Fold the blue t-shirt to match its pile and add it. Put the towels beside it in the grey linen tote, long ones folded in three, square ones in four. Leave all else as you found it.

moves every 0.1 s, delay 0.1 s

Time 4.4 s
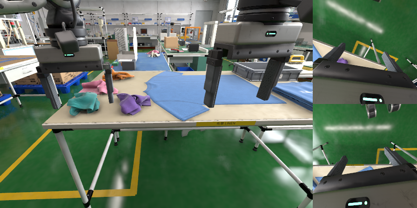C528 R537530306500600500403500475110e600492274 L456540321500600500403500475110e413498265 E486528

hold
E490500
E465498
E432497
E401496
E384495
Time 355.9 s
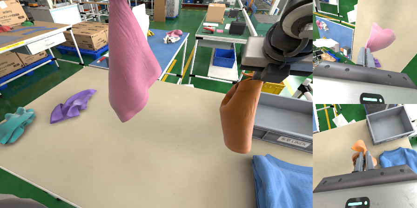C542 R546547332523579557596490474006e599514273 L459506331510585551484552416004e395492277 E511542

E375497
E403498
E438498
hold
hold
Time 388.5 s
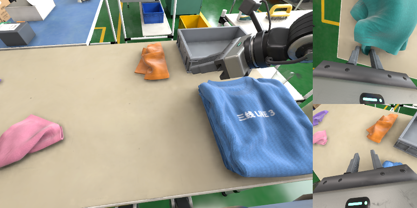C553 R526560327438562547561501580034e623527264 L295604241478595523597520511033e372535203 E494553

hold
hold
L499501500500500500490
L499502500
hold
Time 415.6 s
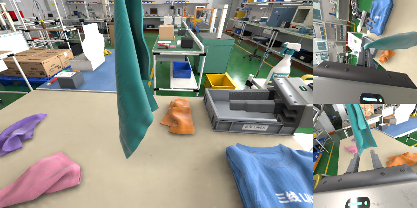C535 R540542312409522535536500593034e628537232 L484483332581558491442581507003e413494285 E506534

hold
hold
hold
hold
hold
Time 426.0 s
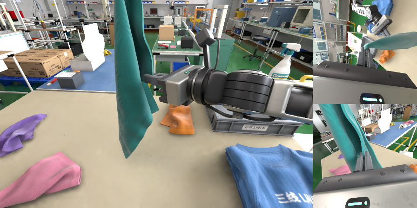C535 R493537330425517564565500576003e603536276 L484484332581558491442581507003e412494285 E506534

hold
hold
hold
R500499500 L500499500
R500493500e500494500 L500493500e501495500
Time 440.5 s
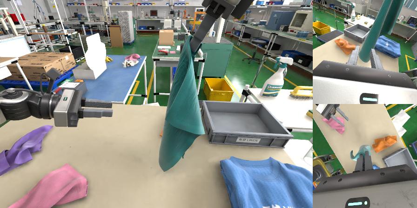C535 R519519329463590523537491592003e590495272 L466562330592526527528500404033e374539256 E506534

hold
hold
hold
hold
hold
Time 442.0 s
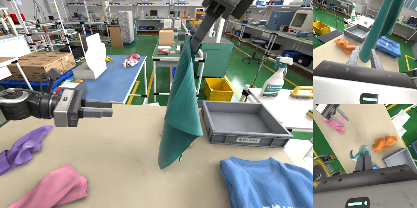C535 R519519329463590523537491592003e590495272 L466562330592526527528500404033e374539256 E506534

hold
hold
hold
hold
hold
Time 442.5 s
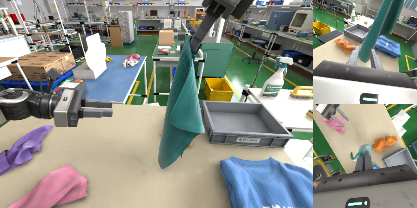C535 R519519329463590523537491592003e590495272 L466562330592526527528500404033e374539256 E506534

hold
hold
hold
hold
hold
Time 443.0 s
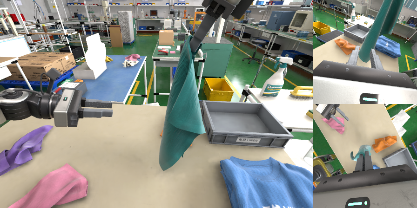C535 R519519329463590523537491592003e590495272 L466562330592526527528500404033e374539256 E506534

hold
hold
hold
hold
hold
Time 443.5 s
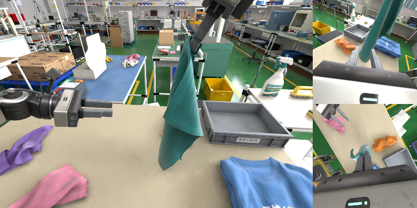C535 R519519329463590523537491592003e590495272 L466562330592526527528500404033e374539256 E506534

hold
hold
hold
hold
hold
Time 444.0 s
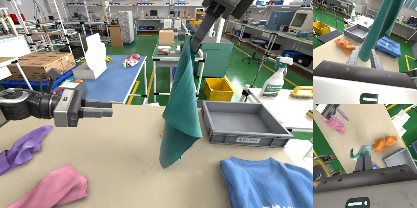C535 R519519329463590523537491592003e590495272 L466562330592526527528500404033e374539256 E506534

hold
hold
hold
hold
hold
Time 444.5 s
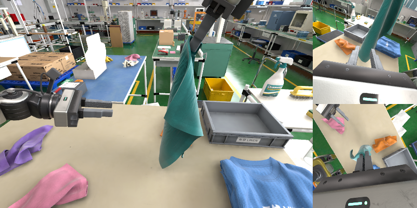C535 R519519329463590523537491592003e590495272 L466562330592526527528500404033e374539256 E506534

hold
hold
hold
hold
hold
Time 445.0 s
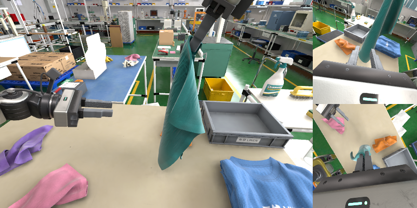C535 R519519329463590523537491592003e590495272 L466562330592526527528500404033e374539256 E506534

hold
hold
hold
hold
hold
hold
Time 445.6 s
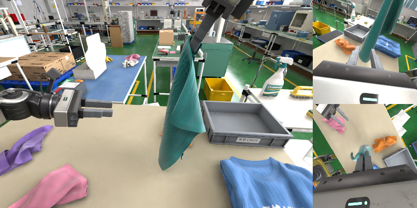C535 R519519329463590523537491592003e590495272 L466562330592526527528500404033e374539256 E506534

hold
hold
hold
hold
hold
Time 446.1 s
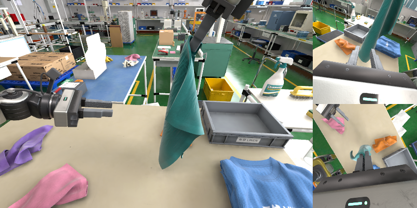C535 R519519329463590523537491592003e590495272 L466562330592526527528500404033e374539256 E506534

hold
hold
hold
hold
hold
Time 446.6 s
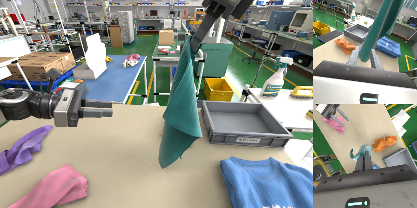C535 R519519329463590523537491592003e590495272 L466562330592526527528500404033e374539256 E506534

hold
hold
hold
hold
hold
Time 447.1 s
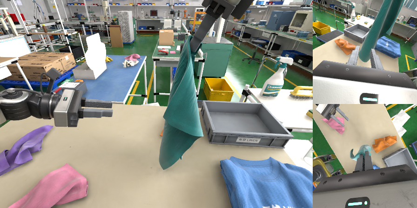C535 R519519329463590523537491592003e590495272 L466562330592526527528500404033e374539256 E506534

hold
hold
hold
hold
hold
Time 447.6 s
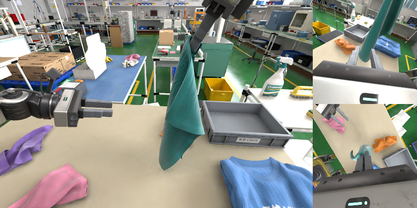C535 R519519329463590523537491592003e590495272 L466562330592526527528500404033e374539256 E506534

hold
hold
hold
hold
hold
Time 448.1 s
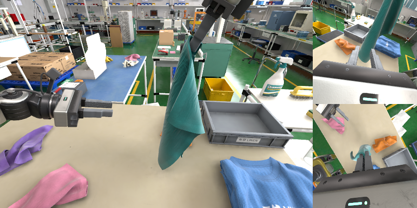C535 R519519329463590523537491592003e590495272 L466562330592526527528500404033e374539256 E506534

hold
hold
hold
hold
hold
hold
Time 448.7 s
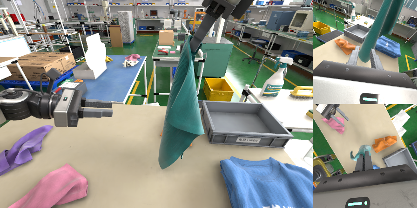C535 R519519329463590523537491592003e590495272 L466562330592526527528500404033e374539256 E506534

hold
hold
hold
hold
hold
L514495494500508501503
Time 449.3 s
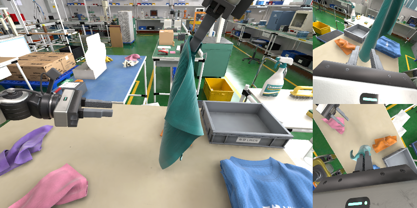C535 R519519329463590523537491592003e590495272 L466562330592526527528500404033e374539256 E506534

L529490488500515501506
L537487486500518501500
R501500500500499500500 L536487486500518501504e517498532
L535486486500519501500
L535488486500518501500
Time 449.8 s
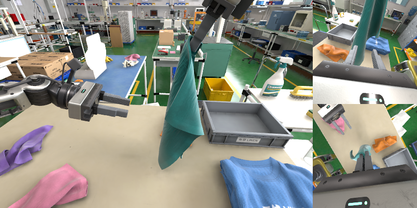C535 R519519329463590523537491593003e591495272 L483556323596528498498500400043e382539271 E506534

L529494489500516501500
L522499492500514501500
L519502493500512500500
L519502494500512500500
L519503494500513501500
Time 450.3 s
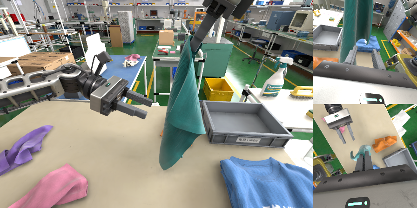C535 R519519329463590523537491593003e591495272 L496555318592529473472500404043e393540284 E506534

L518502494500512501500
L511502496500507500500
L504500499
hold
hold
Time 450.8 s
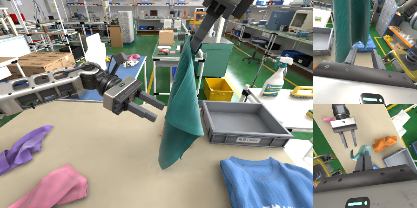C535 R519519329463590523537491593003e591495272 L501555317588530463461500408043e399541289 E506534

R500500500
hold
hold
hold
hold
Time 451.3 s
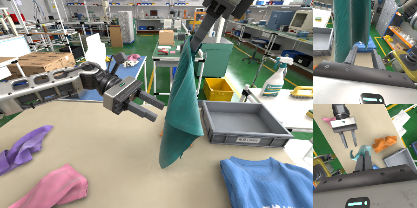C535 R519519329463590523537491593003e590495272 L501555317588530463461500408043e399541289 E506534

hold
hold
hold
hold
hold
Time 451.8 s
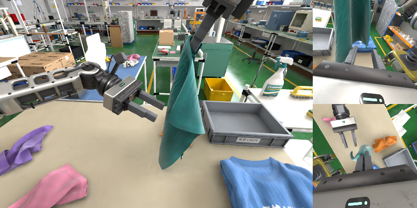C535 R519519329463590523537491593003e590495272 L501555317588530463461500408043e399541289 E506534

hold
hold
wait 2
L506503497
L513505494
L517506493
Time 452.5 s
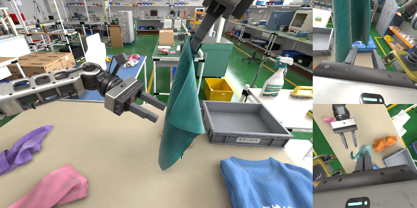C535 R519519329463590523537491593003e590495272 L504556316588530463461500408043e400541290 E506534

L517505493
L516506493
L515505493
L509503496
L503501499
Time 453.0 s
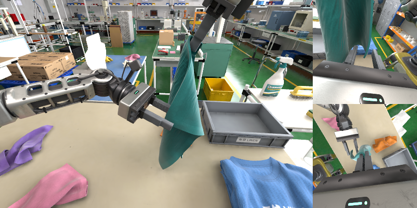C535 R519519329463590523537491593003e590495272 L511559313588530463461500408043e404543292 E506534

hold
hold
hold
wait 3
L500500500500500500460
L500500500500500500460
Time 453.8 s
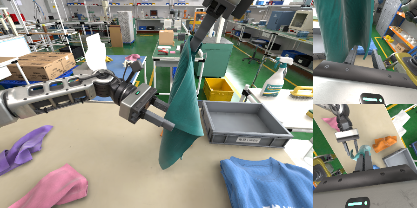C535 R519519329463590523537491593003e590495272 L511559313588530463461500408041e404543292 E506534

L500500500500500500460
hold
hold
hold
hold
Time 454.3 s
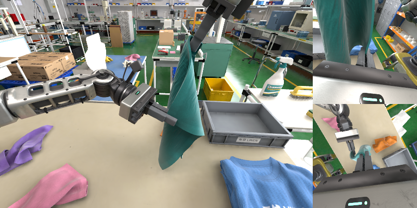C535 R519519329463590523537491593003e590495272 L511559313588530463461500408003e404543292 E506534

hold
hold
hold
R507498494500498498500 L494493498502498506500e494483498
R513496487500497496500 L488485497504495511500e488469495
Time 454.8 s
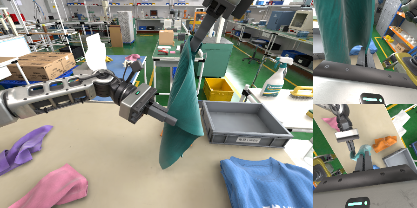C535 R520519328464590523536491593003e591495272 L511558312587533464462499408003e403541291 E506534

R516494483499496495500 L484480496505494514500
R516494484499495495500 L484482496505494514500
R517494486499495495500 L485482497505494514500
R516496484499496495500 L486482497505494514500
R514498482499496495500e508495490 L487482494505494514500
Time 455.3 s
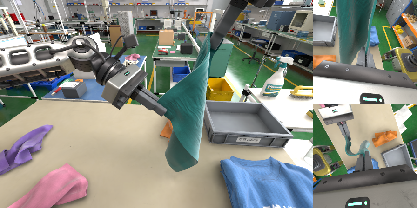C535 R528516320470594519528489595003e596493267 L503548310579557477473500404003e397523287 E506534

R511501481499496495500 L487483491505495514500
R510503480499497494500 L488484490505495515500
R510503480499497494500 L489484490505495515500
R510503480499497495500 L489484489505495515500
R510503480500497495500 L489484489505495515500
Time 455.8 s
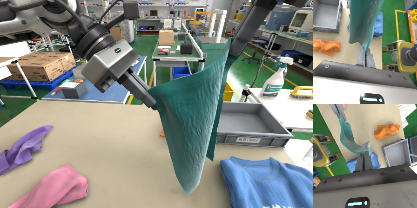C535 R534517309478596516521488597003e600493262 L496539305563577490481503402003e397509282 E506534

R510503480500497495500 L489484489505494515500
R509503480499497495500 L489484488504495514500
R507504478498497495500 L491486486504496514500
R504505476498497495500 L492487484503497515500e512473492
R502505474498497495500 L492488482503498516500
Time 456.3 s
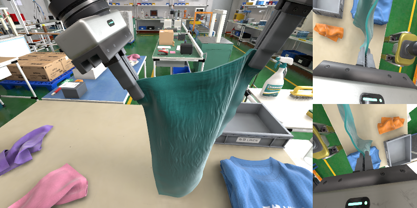C535 R538519298487598514515488598003e604493258 L491531298540592501488506401003e401496278 E506534

R502506474498497496500 L493488481503498515500
R502506475498497496500e504497491 L493489482502497515500
R502506475498498496500 L493488482502497515500
R502505475498498496500 L493488482503498515500
R502505477498498496500 L493489483503498514500
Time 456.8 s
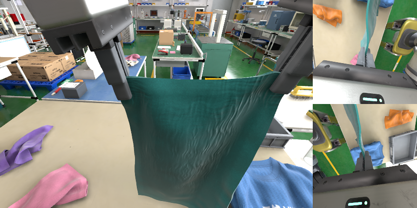C535 R539522284494599511511490599003e606491254 L487525288513599507490508401003e410484274 E506534

R502503486 L495493489
R500501495499499499500 L498498496500499503500
hold
hold
hold
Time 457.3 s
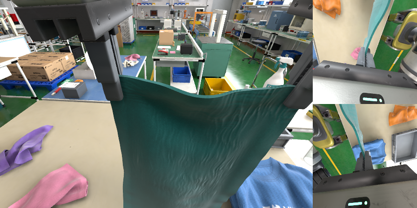C535 R540523281496599509509491599003e606491253 L486524285505600508491508401003e412481272 E506534

hold
E498505
E489525
E476551
E467570
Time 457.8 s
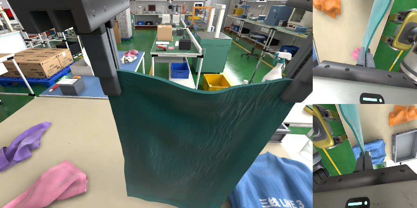C539 R537521283496599509505491599003e605489258 L483521286505600508495508400003e411479270 E503539

E468567
hold
hold
hold
hold
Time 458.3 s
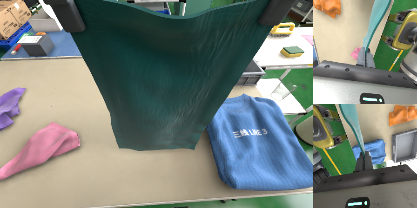C553 R530515290495599509494491599003e601483273 L476515287504600509506508401003e406473263 E497552

hold
hold
hold
hold
hold
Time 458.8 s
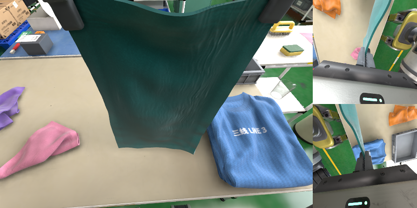C553 R530515290495599509494491599003e601483273 L476515287504600509506508401003e406473263 E497553

hold
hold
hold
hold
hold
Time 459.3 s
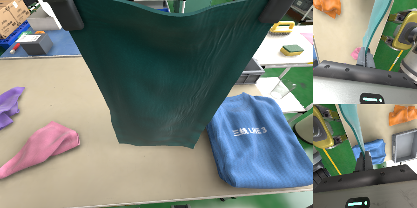C553 R530515290495599509494491599003e601483273 L476515287504600509506508401003e406473263 E497553

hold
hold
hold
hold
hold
